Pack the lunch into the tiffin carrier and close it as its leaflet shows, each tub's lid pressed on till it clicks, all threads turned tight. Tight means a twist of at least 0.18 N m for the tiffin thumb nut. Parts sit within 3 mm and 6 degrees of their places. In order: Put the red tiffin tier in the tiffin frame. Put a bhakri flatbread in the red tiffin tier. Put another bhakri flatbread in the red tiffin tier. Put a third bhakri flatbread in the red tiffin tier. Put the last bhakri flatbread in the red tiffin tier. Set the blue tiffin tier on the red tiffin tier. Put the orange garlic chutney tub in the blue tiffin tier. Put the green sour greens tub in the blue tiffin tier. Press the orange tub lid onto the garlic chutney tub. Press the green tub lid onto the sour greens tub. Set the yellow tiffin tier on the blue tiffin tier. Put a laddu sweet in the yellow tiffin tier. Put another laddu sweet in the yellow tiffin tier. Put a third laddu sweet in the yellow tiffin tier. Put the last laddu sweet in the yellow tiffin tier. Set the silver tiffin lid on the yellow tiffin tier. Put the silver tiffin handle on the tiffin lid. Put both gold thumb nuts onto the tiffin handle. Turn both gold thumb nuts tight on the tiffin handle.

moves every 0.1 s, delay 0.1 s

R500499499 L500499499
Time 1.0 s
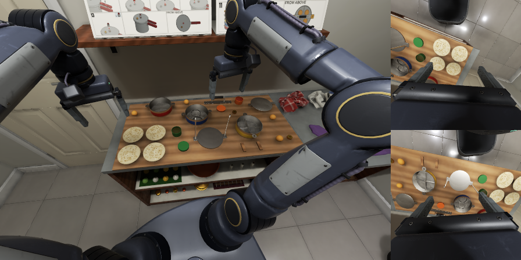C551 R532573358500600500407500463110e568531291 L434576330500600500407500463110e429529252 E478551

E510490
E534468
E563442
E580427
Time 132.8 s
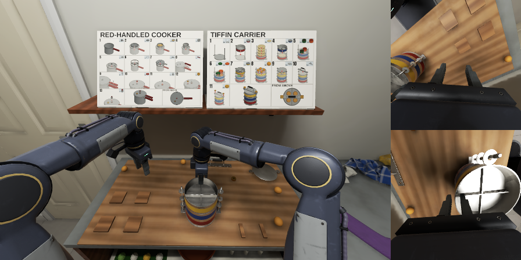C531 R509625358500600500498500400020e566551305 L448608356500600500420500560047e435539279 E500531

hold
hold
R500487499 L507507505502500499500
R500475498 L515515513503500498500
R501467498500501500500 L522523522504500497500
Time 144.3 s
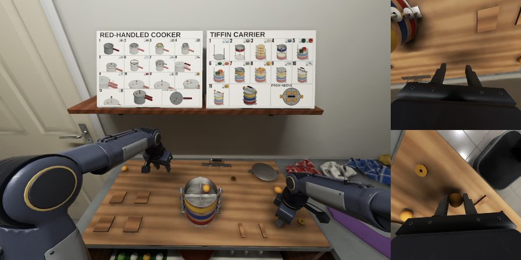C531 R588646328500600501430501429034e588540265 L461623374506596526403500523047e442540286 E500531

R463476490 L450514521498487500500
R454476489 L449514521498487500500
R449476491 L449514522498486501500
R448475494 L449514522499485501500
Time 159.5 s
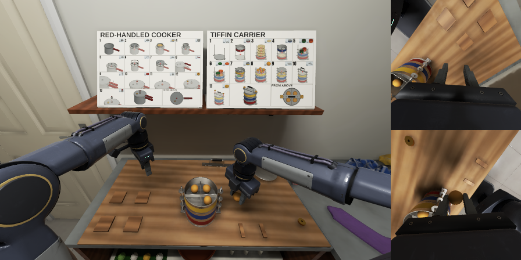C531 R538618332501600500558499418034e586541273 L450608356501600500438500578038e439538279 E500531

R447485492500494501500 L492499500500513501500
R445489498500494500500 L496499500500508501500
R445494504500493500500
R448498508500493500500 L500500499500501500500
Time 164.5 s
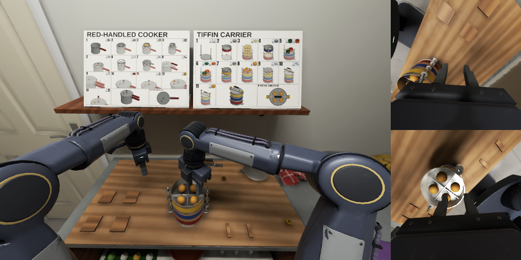C531 R502608334500600499571500429038e570546295 L449608356500600500449500586038e439538279 E500531

B500444501
B500451501
R499500500 B500462500
L499500499 B500477500
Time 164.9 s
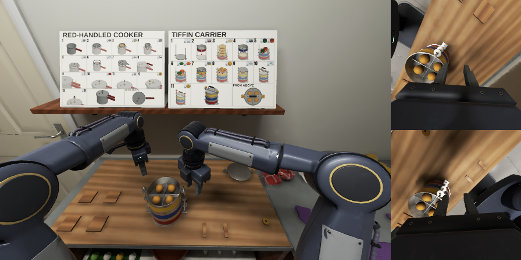C531 R502608334500600499571500429038e569546296 L448608356500600500449500586038e437538279 E500531

hold
B500499500
B500500499
B500497500
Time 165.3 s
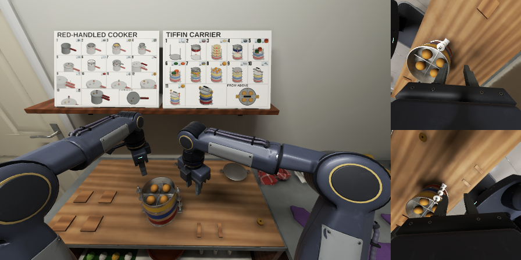C531 R502608334500600500571500429038e571546296 L448608356500600500449500586038e439538279 E500531

B500496500
B499495500
B499495500
B500494500
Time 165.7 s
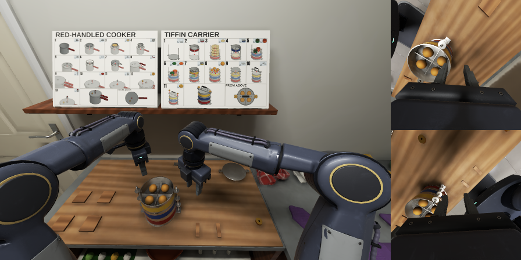C531 R502608334500600499571500429038e570546296 L448608356500600500449500586038e438538279 E500531

B500493500
B500492500
B500491500
B500491500
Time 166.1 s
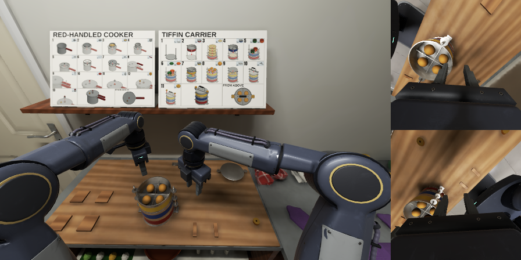C531 R502608334500600500571500429038e570546296 L448608356500600500449500586038e438538279 E500531

B500490500
B500490500
B500490500
B500489500
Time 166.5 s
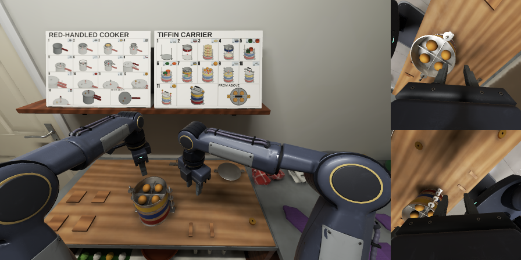C531 R502608334500600500571500429038e570546296 L448608356500600500449500586038e438538279 E500531

B500489500
B500489500
B500489500
B500489501
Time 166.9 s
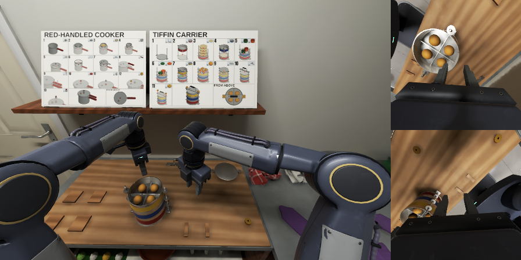C531 R502608334500600500571500429038e570546296 L448608356500600500449500586038e438538279 E500531

B500489501
B500489500
B500490499
B500490500
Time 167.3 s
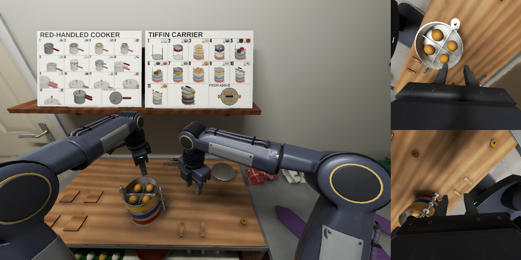C531 R502608334500600500571500429038e570546296 L448608356500600500449500586038e438538279 E500531

B500491500
B500491500
B500491500
B500492500
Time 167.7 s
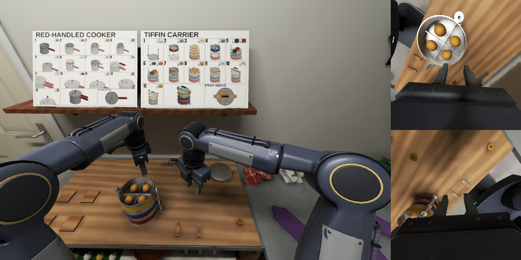C531 R502608334500600500571500429038e570546296 L448608356500600500449500586038e438538279 E500531

B499493500
B499494500
B500494500
B500495500
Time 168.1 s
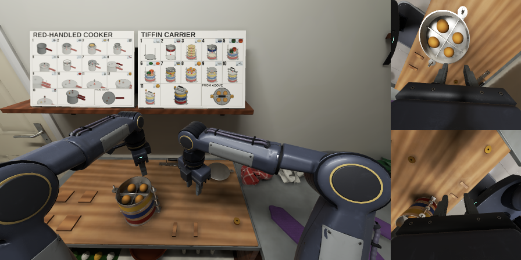C531 R502608334500600500571500429038e570546296 L448608356500600500449500586038e438538279 E500531

B500496500
B500497500
hold
hold
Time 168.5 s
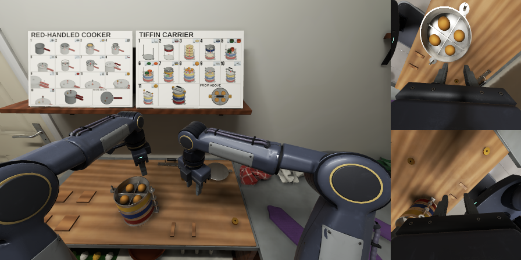C531 R502608334500600500571500429038e570546296 L448608356500600500449500586038e438538279 E500531

hold
hold
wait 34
B500499500
hold
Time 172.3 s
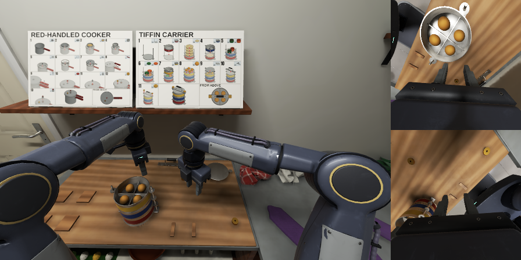C531 R502608334500600500571500429038e570546296 L448608356500600500449500586038e438538279 E500531

hold
hold
hold
hold
hold
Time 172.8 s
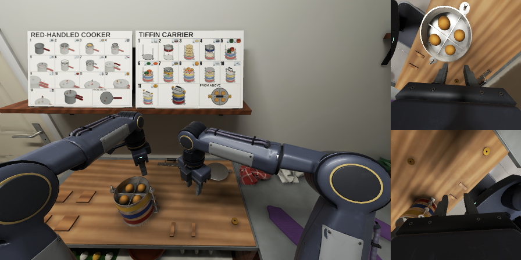C531 R502608334500600500571500429038e570546296 L448608356500600500449500586038e438538279 E500531

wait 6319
R500498499 L500498499
R500493499e500494501 L500493499e500494501
R500485499e500485501 L500485499e500485501
R501477499e500479500 L501477499e501479501
R501474499e500478500 L501473499e501479501
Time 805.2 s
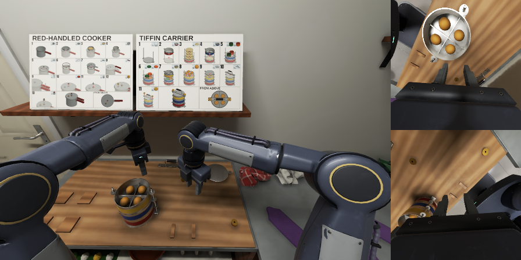C531 R502607334500600500571500429038e570546296 L448607356500600500449500586038e438538279 E500531

R500474499e499479500 L501474499e500479501
R500477499e499479500 L500477499e500479501
R500479499e500479501 L500479499e501479501
R500485499e500480502 L500484499e501479502
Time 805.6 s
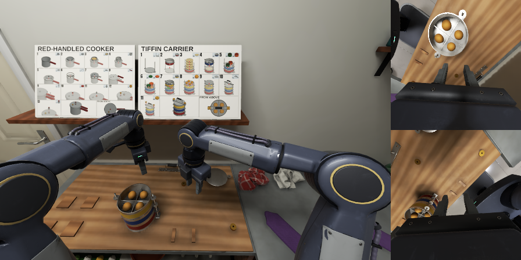C531 R502606334500600500571500429038e570546295 L448606356500600500449500586038e438538279 E500531

hold
R501499499
hold
hold
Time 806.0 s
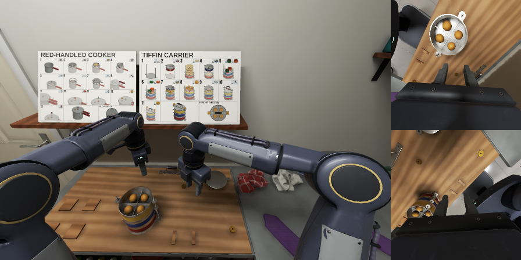C531 R502608334500600499571500429038e570546296 L448608356500600500449500586038e438538279 E500531

hold
R507506505500503500500 L509507500500502500500
R514514514500507500500 L518517501500505500500
R522522522500509500500 L528527503500507500500
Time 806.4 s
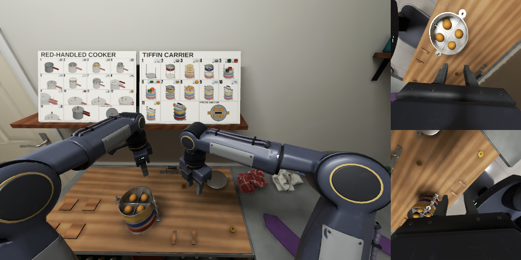C531 R505611337500600499567500426038e571546296 L452611357500600500452500588038e440538281 E500531

R526527527500510500500 L533532504500507500500
R529531530500512500500 L538536505500508500500
R529532531501512500500 L539536507501508500500
R529531531501512500500 L538534510501508500500
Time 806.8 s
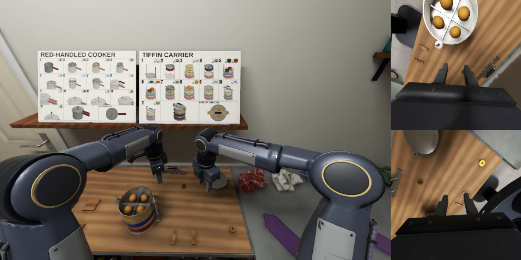C531 R516623350500600499555499416038e575550300 L466626359500600500462500592038e445541288 E500531

R530532531501512500500 L538534512500509500500
R529531531501512500500 L537532517500509500500
R529531532500512500500 L537532522501509499500
R528530533500513500500 L536529526501509499500
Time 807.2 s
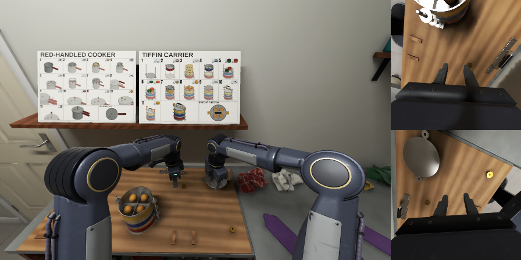C531 R528637363500600499539499408038e577556306 L482640367500600500474500597038e455548301 E500531

R527529533501512500500 L534526530500508500500
R528529534501512500500 L533524532500508500500
R529528535501512500500 L533523533501507500500
R528526535500512500500 L533522533501507499500
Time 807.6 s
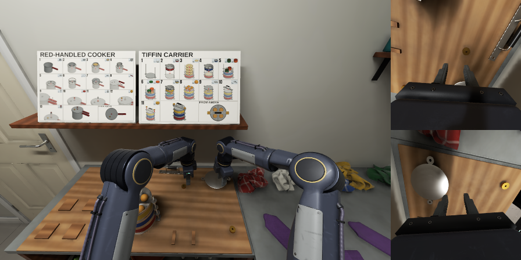C531 R540649378499600500522500402038e578565314 L496651380500600500486500599038e466562314 E500531

R528526536500511500500 L534522534501507499500
R527525535501511499500 L532523533501507500500
R524524531501510499500 L530522529501507500500
R519521524501509500500 L524519522501507500500
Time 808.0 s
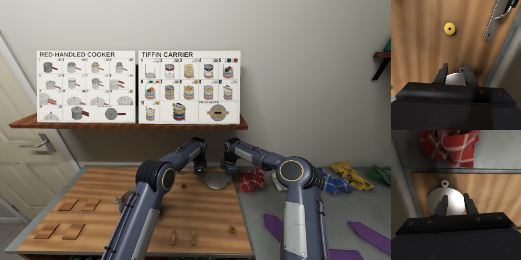C531 R551661393500600500506500400038e577578323 L510661394500600500496500600038e477585325 E500531

R512516515501507500500 L515514514501505500500
R505508507501504499500 L506507506
L501502501500501499500
R499499499500500500500
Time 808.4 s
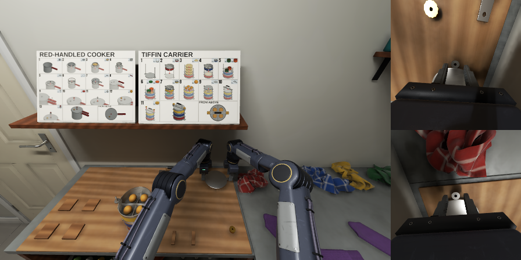C531 R555666398500600500499500400038e576583325 L514665398500600500501500600038e482596327 E500531

hold
hold
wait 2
R498499499 L498499498
R497498499 L497499498
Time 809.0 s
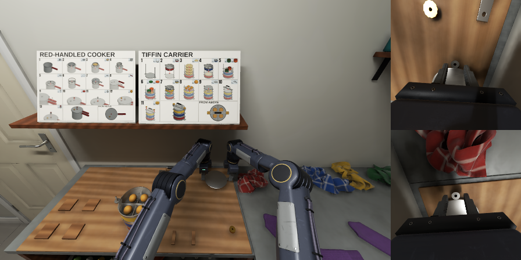C531 R555665398500600500499500400038e576583326 L514665398500600500501500600038e481596327 E500531

R497498499
hold
hold
R500504499
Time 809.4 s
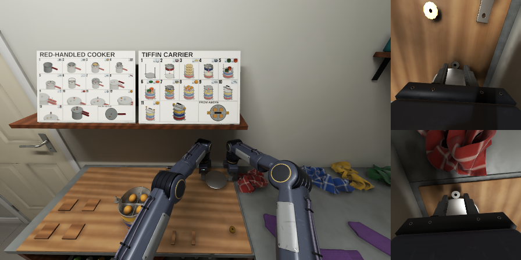C531 R554665398500600500499500400038e576583326 L514665398500600500501500600038e481596327 E500531

R501507499
R501508499 L498503498501499500500
R500505499 L497508497
R499507499 L497512497500499500500
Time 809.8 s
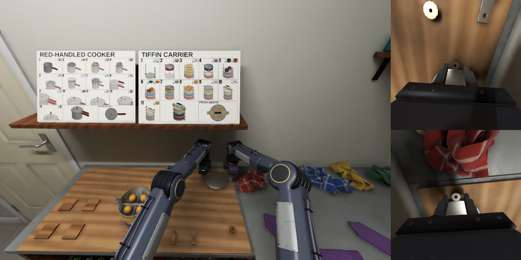C531 R554668398500600500499500400038e576584326 L513667398500600500501500600038e481594327 E500531

R499509499 L498512498500499500500
L499509499
hold
hold
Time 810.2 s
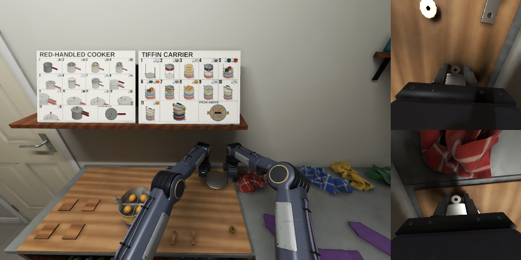C531 R554671398500600500499500400038e576586327 L513671398500600500500500600038e481596328 E500531

R499499498501500500462 L499499498500500500462
Re504504501
R500499499
hold
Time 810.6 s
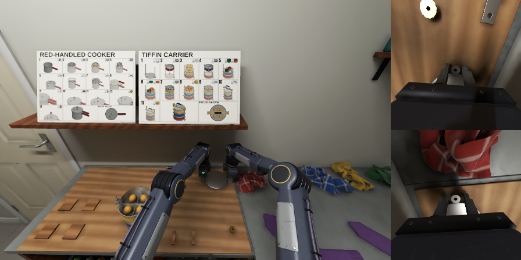C531 R554671398500600501499501400038e578586327 L513671398500600500500500600023e481596328 E500531

hold
hold
hold
hold
R499488499 L499488498
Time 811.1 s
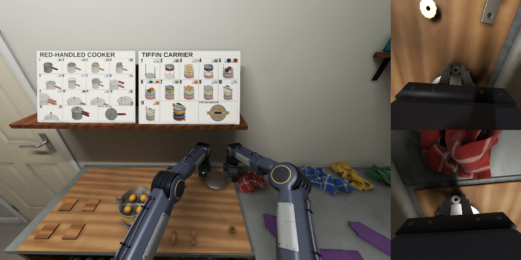C531 R554671398500600501499501400022e578586327 L513671398500600500500500600022e481596328 E500531

R498478498 L499478498
R495472495 L496472494
R491474490 L491474489
R481475481 L482474480
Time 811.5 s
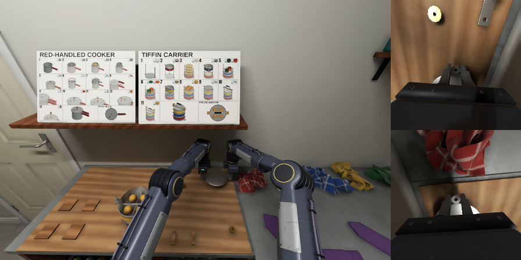C531 R553662396500600501499501400022e577580324 L511661396500600501499499600022e478588326 E500531

R473477471 L474477471
R467478465 L468478464
R467479464 L467479463
R467479464 L467478463
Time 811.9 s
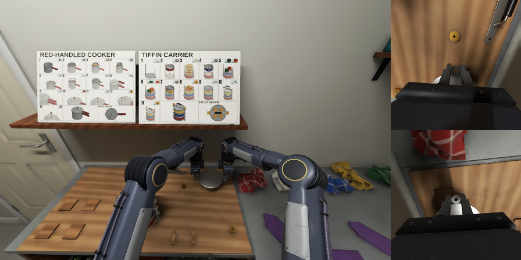C531 R541652383500600501499501400022e577568317 L499652383500600501499499600022e467565316 E500531

R467477465 L468477464e476463472
R467476465 L468476464e477467470
R467476465 L468476464499500500500
R467477465 L468476464
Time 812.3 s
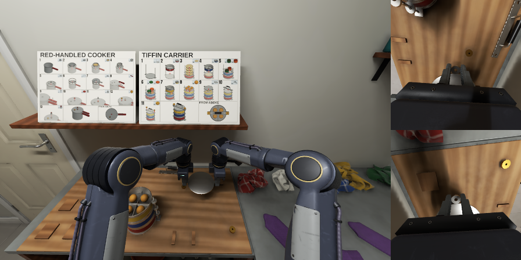C531 R527643368500600500499500400022e574558310 L486643368500600501499499600022e456550303 E500531

R467476465 L467475464
R468476465 L468476464499500500500
R468476465500499500500 L468476464
R468476465 L469476465
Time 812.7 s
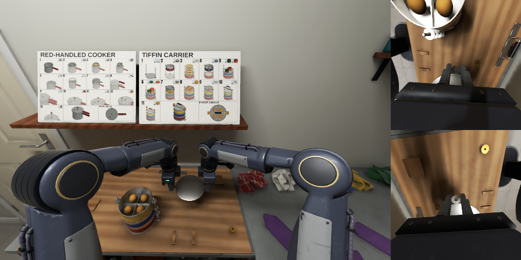C531 R514633353501600500499500400022e569551303 L473633353500600501499499600022e444541287 E500531

R471478469 L471478468
R476482474500499501500 L477482474
R483487482 L484487481
R491493490 L492492490
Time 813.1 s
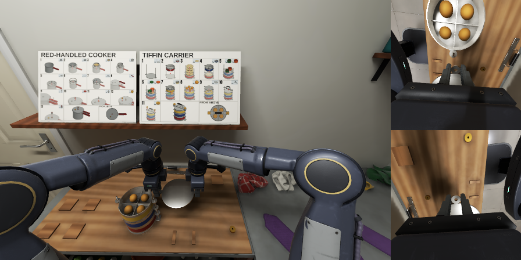C531 R504626343500600500500500400022e566547299 L463626343500600501498499600022e437537274 E500531

hold
hold
hold
R500499499 L501499499500500500500 B500501500
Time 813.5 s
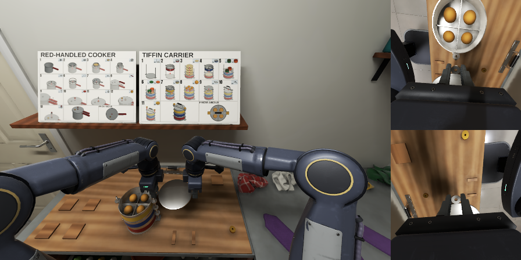C531 R503625342500600500500500400022e566547299 L462625342500600501499499600022e436537273 E500531

B500508500
B500522500
B500538500
B500549499
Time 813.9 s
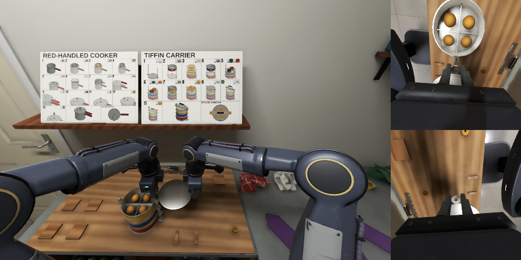C531 R503625342500600500500500400022e564547299 L461625342499600501498499600022e434537273 E500531

B500556499
B500560499
B500557500
B500550500
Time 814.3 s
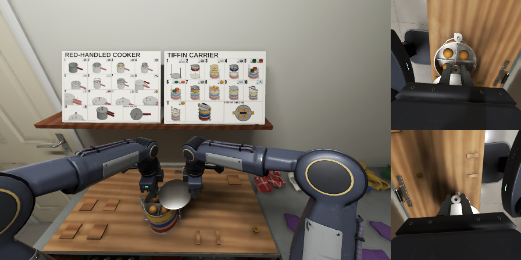C531 R503625342500600500500500400022e569547299 L462625342500600501498499600022e439537273 E500531

B500537500
B500522500
hold
hold
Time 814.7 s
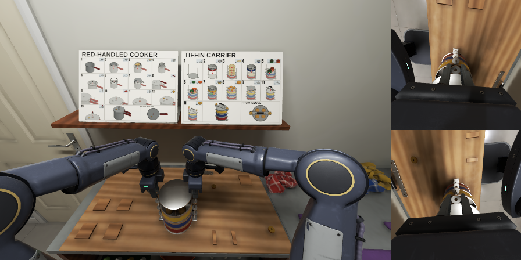C531 R504625342500600500500500400022e567547299 L463625342500600501499499600022e437537273 E500531

hold
hold
hold
hold
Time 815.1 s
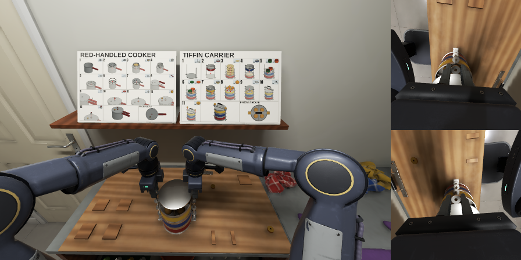C531 R503625342500600500500500400022e566547299 L462625342500600501499499600022e436537273 E500531

hold
R499502499500500500500 L499502499
R498505498 L498506500
R498511498 L498511500
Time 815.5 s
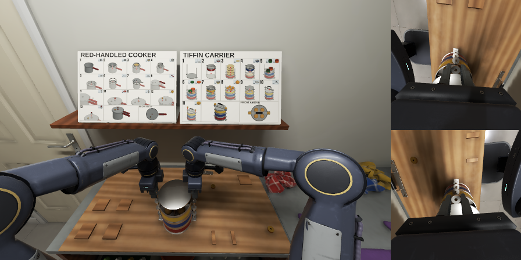C531 R503626342500600500499500400022e565547300 L462626342500600501499499600022e436537274 E500531

R499514498 L499513500
R500513499 L500512499
R501510499 L501509499
R501509499 L501509499
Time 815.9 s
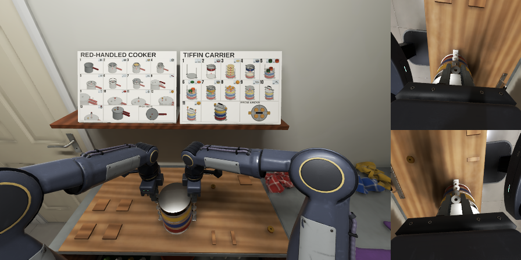C531 R503632342500600500499500400022e565549301 L461632342500600501499499600022e437537276 E500531

R501508498 L501508499
R500508498 L500508500
R500507499 L500507500
R500504499 L500504499
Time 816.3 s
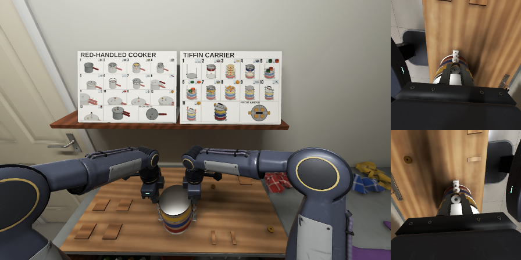C531 R503636342500600500499500400022e564549302 L461635342500600501499499600022e437538278 E500531

hold
hold
hold
R500502499 L500502500
R500504499500500500512 L500504500500500500512
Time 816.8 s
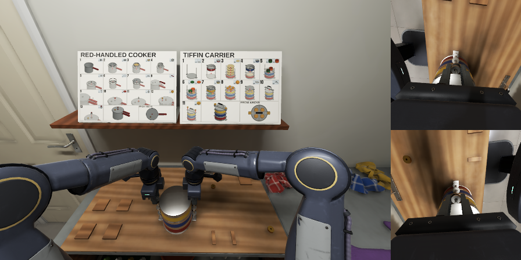C531 R503636342500600500499500400022e564550303 L461636342500600501499499600022e437538278 E500531

L500503499
hold
hold
R501500499
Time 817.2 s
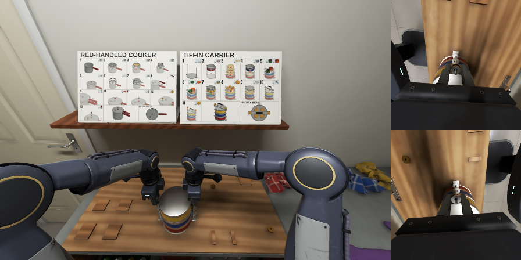C531 R503637342500600500499500400034e564550303 L461637342500600501499499600034e437538278 E500531

hold
hold
R500499499
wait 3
L501500499
R501500499 L502500500
R502500499
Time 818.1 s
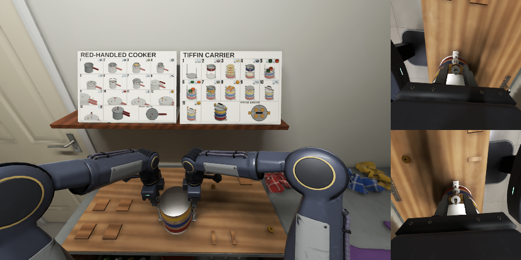C531 R503637342500600500499500400034e564550303 L461637342500600501499499600034e438538279 E500531

hold
hold
hold
R500489499 L500488499
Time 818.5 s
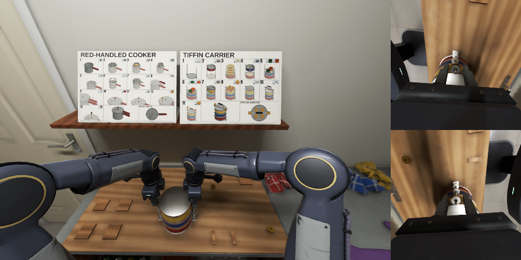C531 R503637342500600500499500400034e565550303 L462637342500600501499499600034e438538279 E500531

R500477499 L500476499
R500466499 L501464498
R501465500 L500462499500498500500
R502472504 L497470501500493500500
